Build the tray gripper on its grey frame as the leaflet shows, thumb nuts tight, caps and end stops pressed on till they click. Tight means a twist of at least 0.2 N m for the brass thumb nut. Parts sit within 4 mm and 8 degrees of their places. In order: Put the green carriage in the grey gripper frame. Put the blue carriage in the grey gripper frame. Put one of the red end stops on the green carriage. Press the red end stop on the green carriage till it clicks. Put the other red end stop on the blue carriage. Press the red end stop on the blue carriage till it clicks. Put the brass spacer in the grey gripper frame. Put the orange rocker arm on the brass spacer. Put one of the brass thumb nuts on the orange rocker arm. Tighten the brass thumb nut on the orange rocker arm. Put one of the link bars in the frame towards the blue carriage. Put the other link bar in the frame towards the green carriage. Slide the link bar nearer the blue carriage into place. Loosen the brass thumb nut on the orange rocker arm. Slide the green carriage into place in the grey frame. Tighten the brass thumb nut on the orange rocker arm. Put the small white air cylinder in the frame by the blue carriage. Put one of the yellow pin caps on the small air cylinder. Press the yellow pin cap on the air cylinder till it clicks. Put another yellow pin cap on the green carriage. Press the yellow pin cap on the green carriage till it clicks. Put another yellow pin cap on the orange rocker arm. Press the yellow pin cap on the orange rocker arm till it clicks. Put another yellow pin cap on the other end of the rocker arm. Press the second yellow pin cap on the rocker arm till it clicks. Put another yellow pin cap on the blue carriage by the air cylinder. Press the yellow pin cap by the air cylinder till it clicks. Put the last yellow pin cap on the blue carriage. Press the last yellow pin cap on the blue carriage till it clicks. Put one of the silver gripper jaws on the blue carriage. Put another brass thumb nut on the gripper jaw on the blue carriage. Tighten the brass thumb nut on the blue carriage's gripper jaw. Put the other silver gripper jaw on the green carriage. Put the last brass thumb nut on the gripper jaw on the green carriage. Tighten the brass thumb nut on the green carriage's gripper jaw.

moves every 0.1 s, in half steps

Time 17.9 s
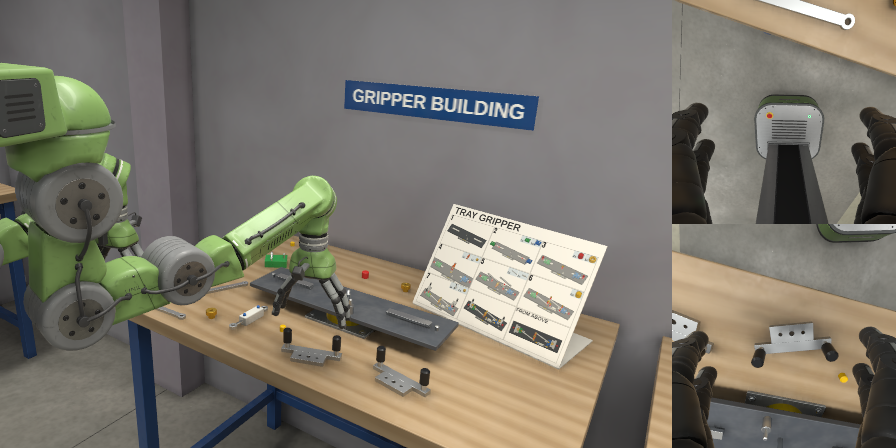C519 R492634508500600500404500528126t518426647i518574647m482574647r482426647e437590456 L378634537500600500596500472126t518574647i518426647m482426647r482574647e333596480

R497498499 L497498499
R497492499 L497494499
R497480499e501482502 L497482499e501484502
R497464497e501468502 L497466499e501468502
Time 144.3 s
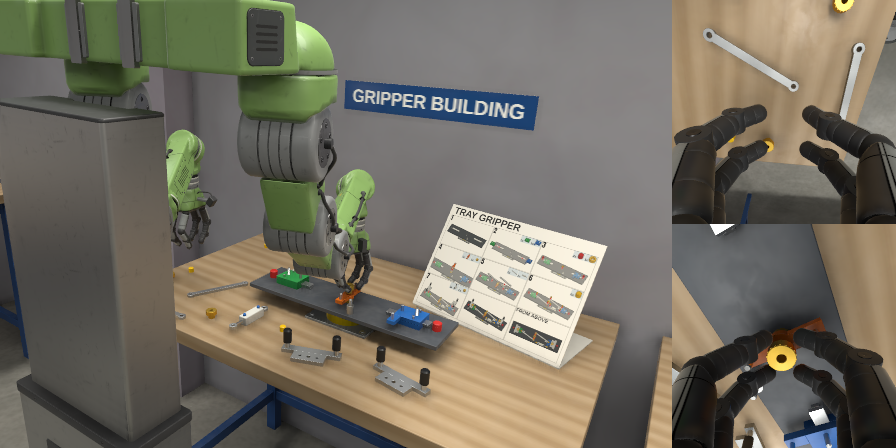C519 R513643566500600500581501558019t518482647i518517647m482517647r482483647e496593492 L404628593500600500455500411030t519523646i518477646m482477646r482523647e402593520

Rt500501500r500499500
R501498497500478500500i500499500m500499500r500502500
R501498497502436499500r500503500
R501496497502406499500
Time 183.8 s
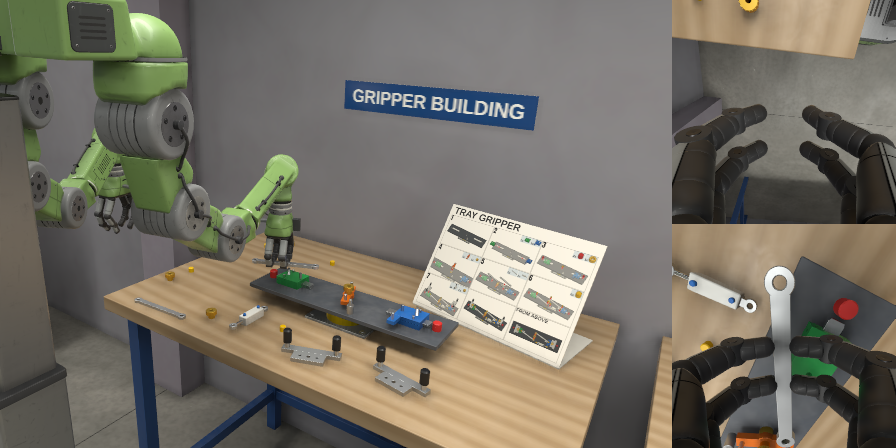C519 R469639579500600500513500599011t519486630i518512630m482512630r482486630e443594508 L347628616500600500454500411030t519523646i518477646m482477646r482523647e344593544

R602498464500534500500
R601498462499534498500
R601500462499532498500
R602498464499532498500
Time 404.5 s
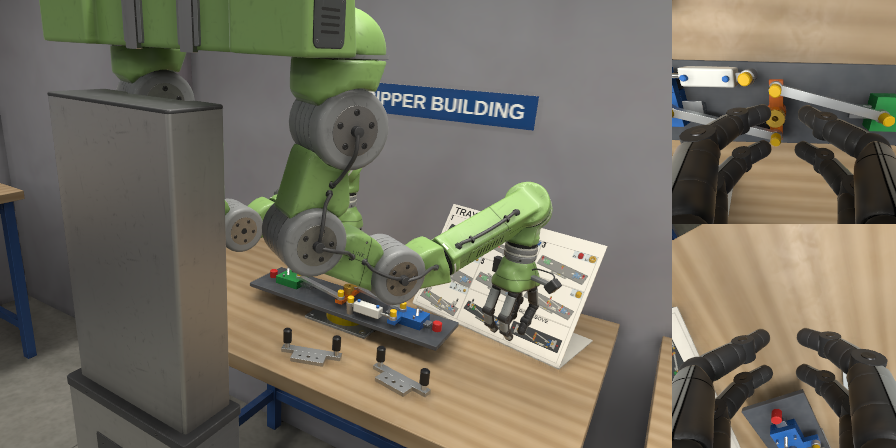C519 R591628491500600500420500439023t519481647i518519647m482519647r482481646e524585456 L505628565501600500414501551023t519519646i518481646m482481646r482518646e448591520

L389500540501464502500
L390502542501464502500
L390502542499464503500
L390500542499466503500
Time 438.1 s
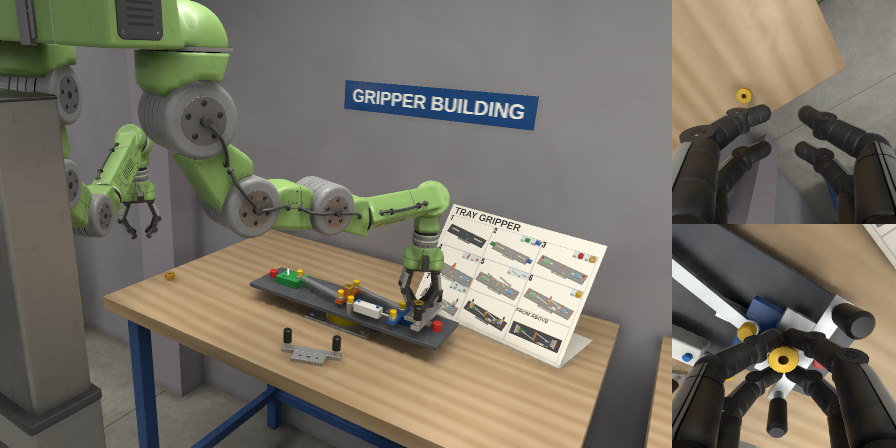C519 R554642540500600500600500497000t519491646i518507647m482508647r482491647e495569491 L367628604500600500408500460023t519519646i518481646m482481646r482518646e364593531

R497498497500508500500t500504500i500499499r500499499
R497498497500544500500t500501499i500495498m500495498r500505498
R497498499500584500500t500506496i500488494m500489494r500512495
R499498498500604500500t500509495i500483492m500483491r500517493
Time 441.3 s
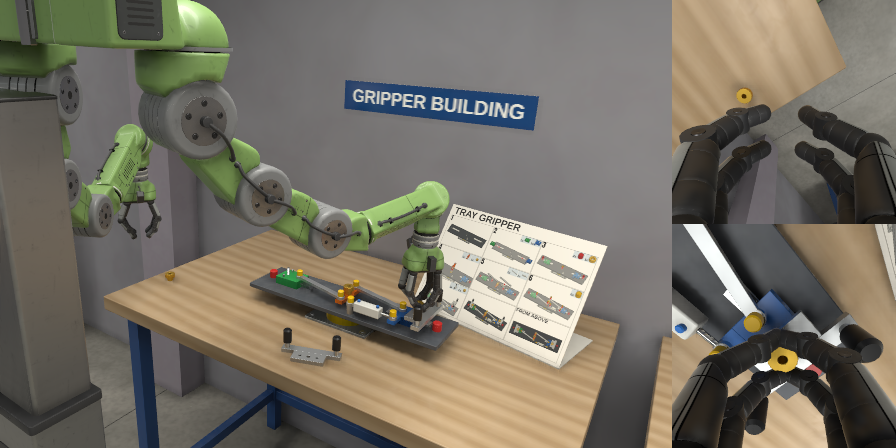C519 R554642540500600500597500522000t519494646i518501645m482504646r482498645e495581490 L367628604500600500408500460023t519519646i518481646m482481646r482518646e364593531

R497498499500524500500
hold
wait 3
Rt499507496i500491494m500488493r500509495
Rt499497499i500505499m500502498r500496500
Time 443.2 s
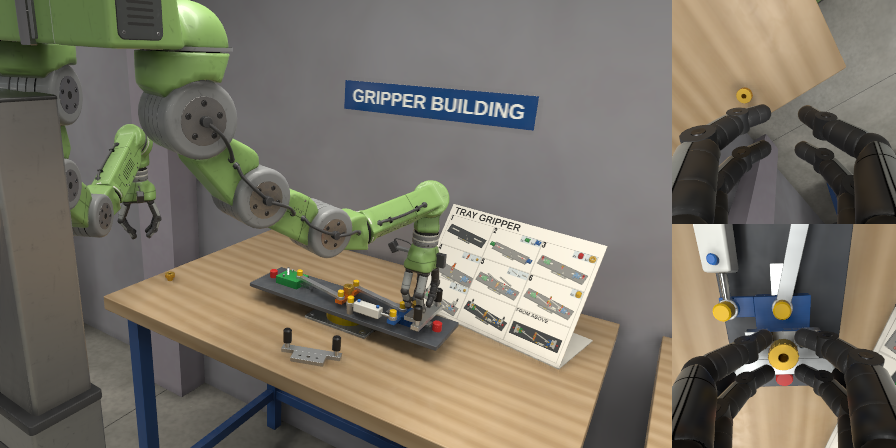C519 R554641540500600500544500590018t518483647i518517647m482517647r482483647e495580490 L367628604500600500408500460023t519519646i518481646m482481646r482518646e364593531

R497496499500392500500
R499496498500392500500
R498496496500392500500
R499496498500392500500
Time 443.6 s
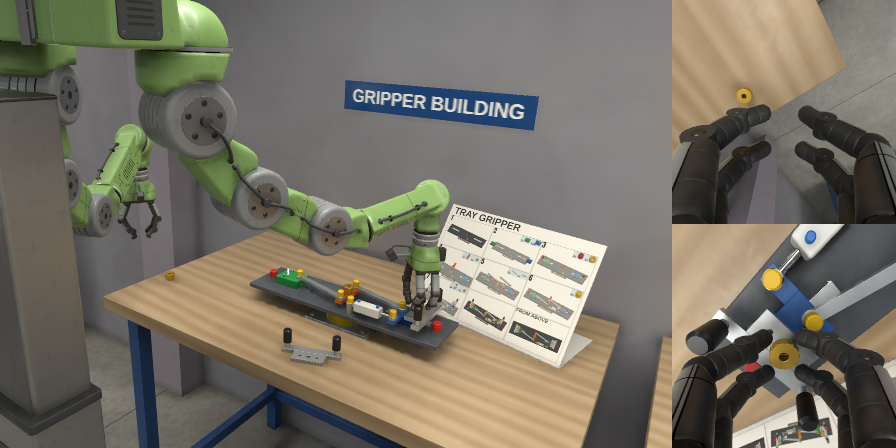C519 R554641540500600500466500594018t518483647i518517647m482517647r482483647e495579490 L367628604500600500408500460023t519519646i518481646m482481646r482518646e364593532

R497496497500392500500
R497496499502392499500
R498498496500390500500
R498498496500390500500
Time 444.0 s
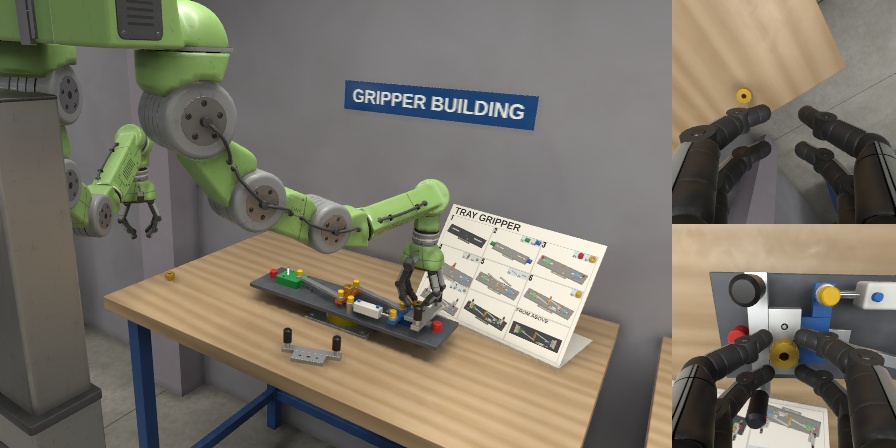C519 R554641540500600500408500540018t518483647i518517647m482517647r482483647e495578490 L367628604500600500408500460023t519519646i518481646m482481646r482518646e364593531

R499496498502392499500
R499498498502392499500
R499498498499392498500
R497500497499392498500
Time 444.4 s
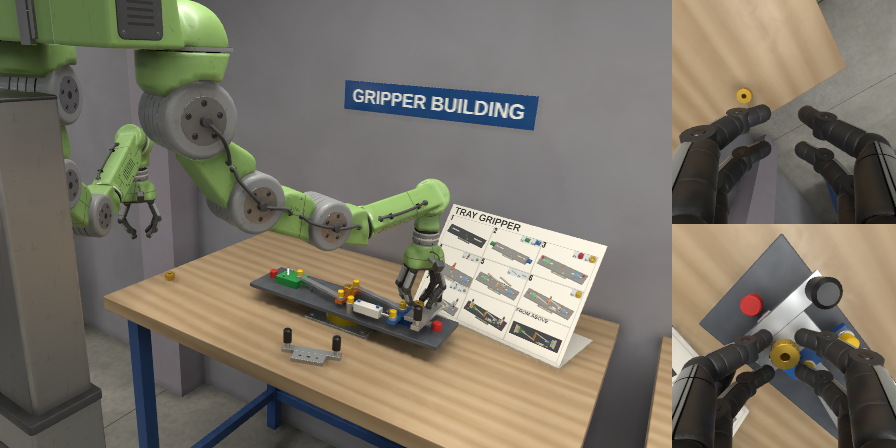C519 R554641540500600500408500461018t518483647i518517647m482517647r482483647e495577490 L367628604500600500408500460023t519519646i518481646m482481646r482518646e364593531

R497500499500392500500
R499500498500392500500
R499498498502392499500
R497500497502392499500
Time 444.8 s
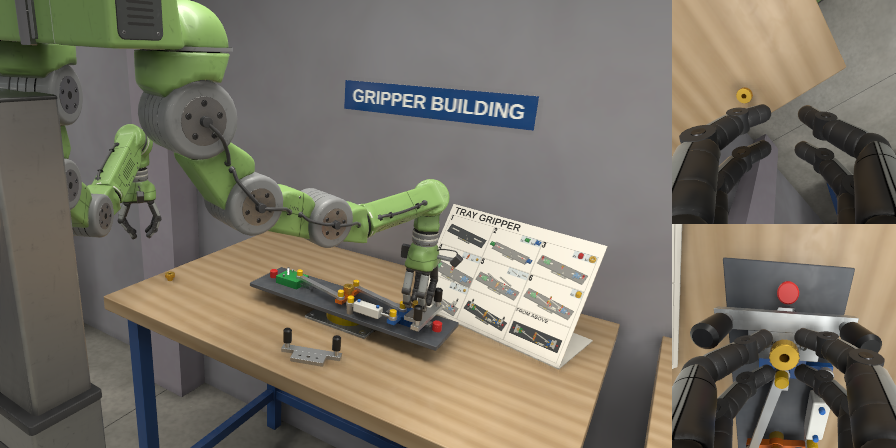C519 R554641540500600500465500406018t518483647i518517647m482517647r482483647e495575490 L367628604500600500408500460023t519519646i518481646m482481646r482518646e364593531

R498500496500392500500
R499500498500392500500
R499498498500392500500
R497500497500392500500
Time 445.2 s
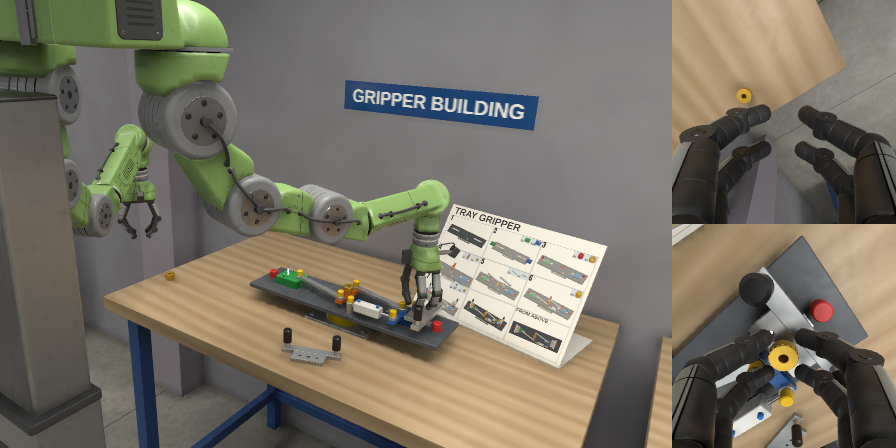C519 R554641540500600500543500410018t518483647i518517647m482517647r482483647e495573490 L367628604500600500408500460023t519519646i518481646m482481646r482518646e364593531

R499500498500392500500
R499500498500392500500
R499500498502392499500
R497500499502400499500
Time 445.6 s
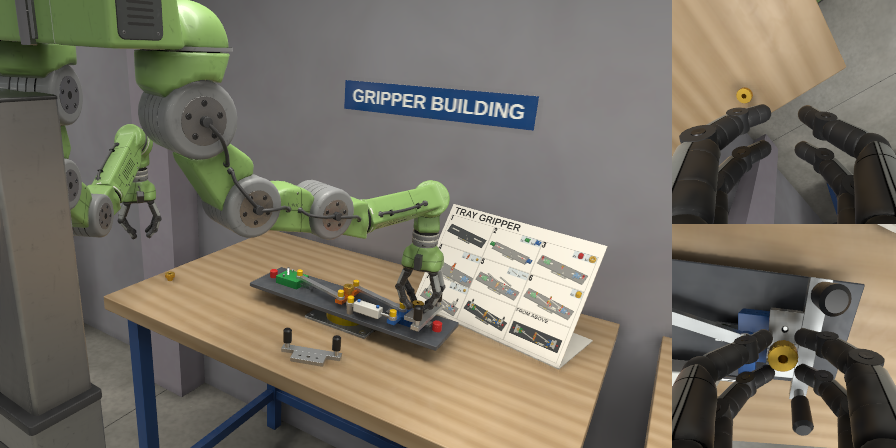C519 R554642540500600500595500469018t518483647i518517647m482517647r482483647e495571490 L367628604500600500408500460023t519519646i518481646m482481646r482518646e364593531

R497498499500438500500
R498498496500476500500
Re505478507
hold
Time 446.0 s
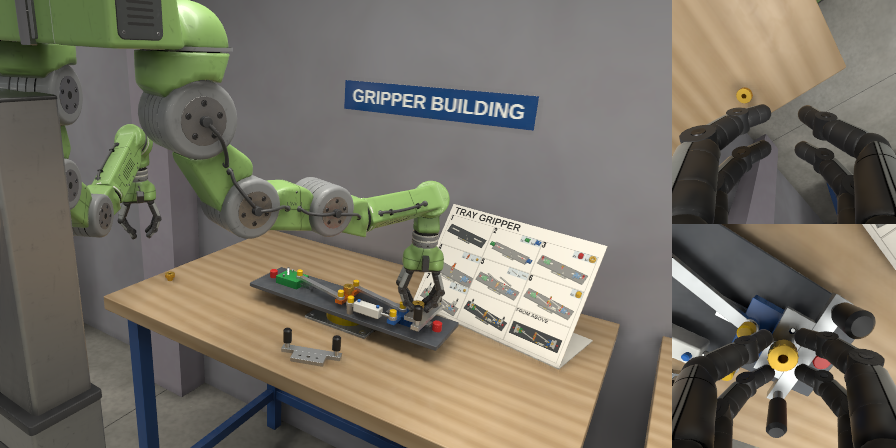C519 R554642540500600500600500498018t518483647i518517647m482517647r482483647e495569490 L367628604500600500408500460023t519519646i518481646m482481646r482518646e364593531

R499498498500502500500
hold
Rt500503500i500497500m500497500r500503500
Rt500505500i500494500m500495500r500505500
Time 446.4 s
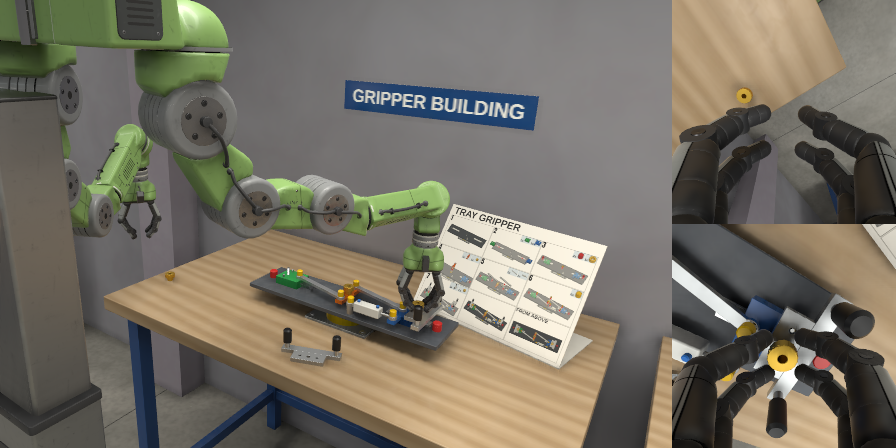C519 R554642540500600500600500497017t518484647i518517647m482517647r482484647e495569491 L367628604500600500408500460023t519519646i518481646m482481646r482518646e364593531

Rt500505500m500495500r500505500
Rt500505500i500494500m500495500r500505500
Rt500505500i500494500m500495500r500505500
Rt500505500i500494500m500495500r500505500
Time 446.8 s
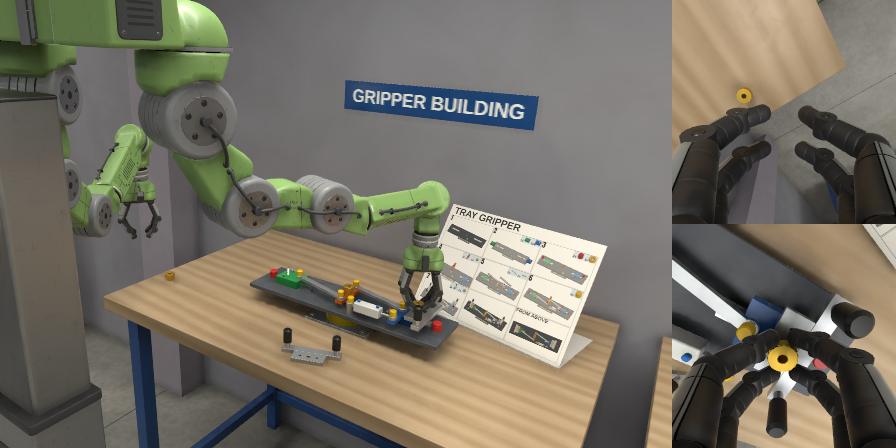C519 R554642540500600500600500497004t518490647i518510647m482511647r482489647e495569491 L367628604500600500408500460023t519519646i518481646m482481646r482518646e364593531

Rt500505500i500494500m500495500r500506500
Rt500505500i500498500m500495500r500501500
Rt500505497i500492496m500493497r500508496
Rt500509495i500486492m500488493r500513493
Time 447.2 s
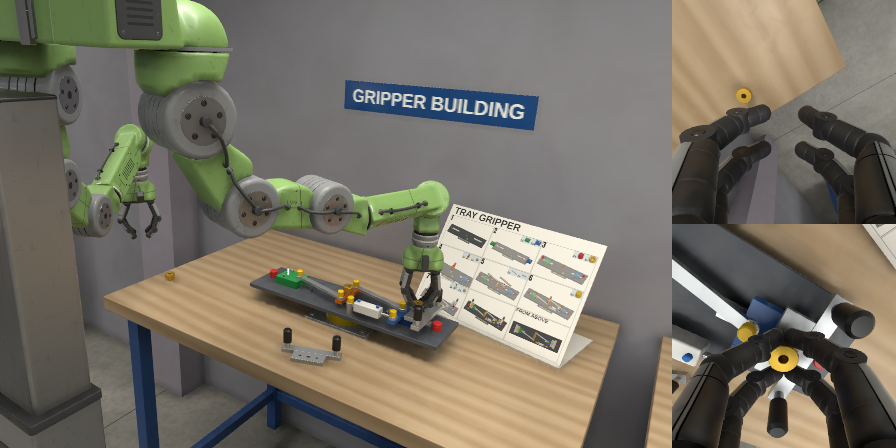C519 R554642540500600500600500497000t519493647i518507648m482507647r482492647e495569491 L367628604500600500408500460023t519519646i518481646m482481646r482518646e364593532

R499498498500508500500i500485492m500487493r500514493
R499498498500544500500t500510496i500485493m500487494r500515494
R497496499500584500500
R497496499500604500500t499511495i500485493m500486494r500515493
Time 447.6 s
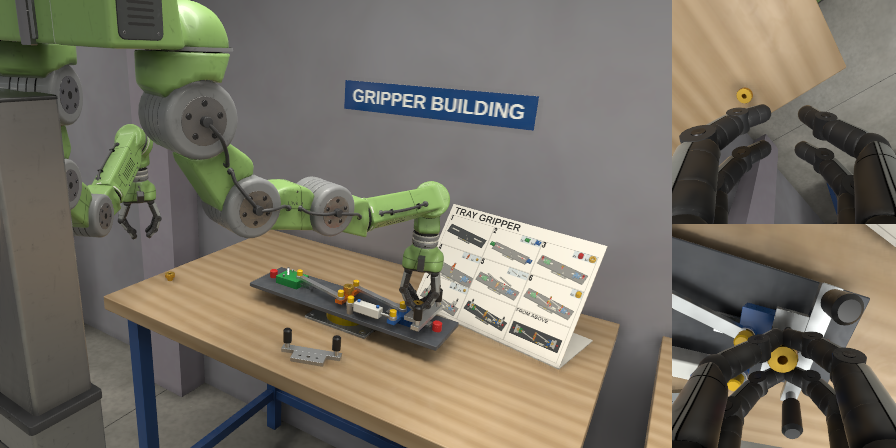C519 R554642540500600500594500465000t519494647i518505646m482506646r482495646e495570491 L367628604500600500408500460023t519519646i518481646m482481646r482518646e364593531

R497498499500608500500t499512494i500483491m500484492r500516492
R499498498500608500500t499513493i500481490m500482490r500518490
R499496498500610500500t500514493i500480489m500481490
R499498498500608500500
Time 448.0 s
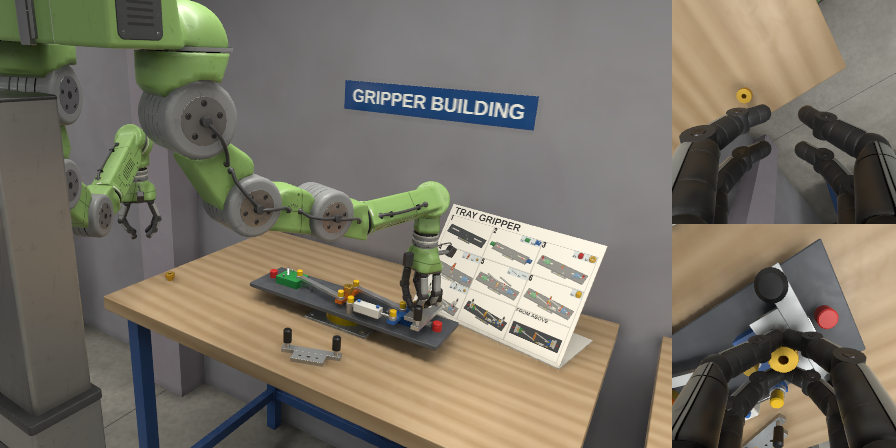C519 R554642540500600500540500408000t519494646i518505646m482506646r482495646e495572490 L367628604500600500408500460023t519519646i518481646m482481646r482518646e364593531

R499498498499608498500r500518490
R499496498499608498500
R499498498500608500500
R499498498500608500500
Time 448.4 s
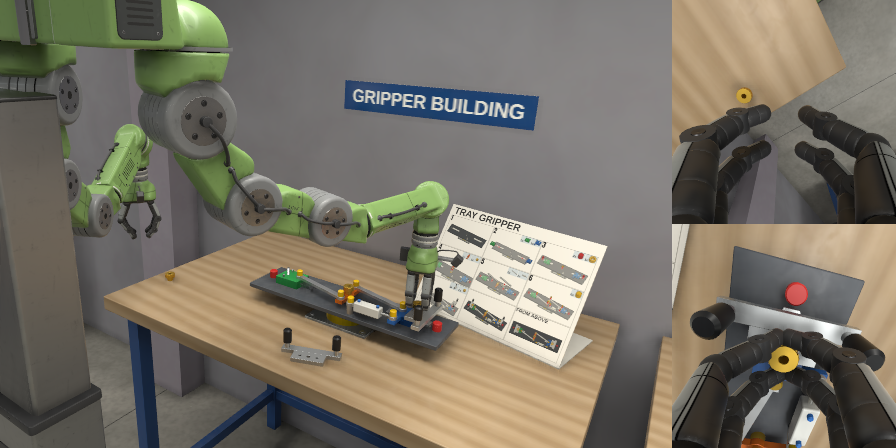C519 R554642540500600500461500408000t519494646i518505646m482506646r482495646e495575490 L367628604500600500408500460023t519519646i518481646m482481646r482518646e364593531

R499496498500608500500
R499496498500610500500
R499498498500608500500
R499498498500608500500
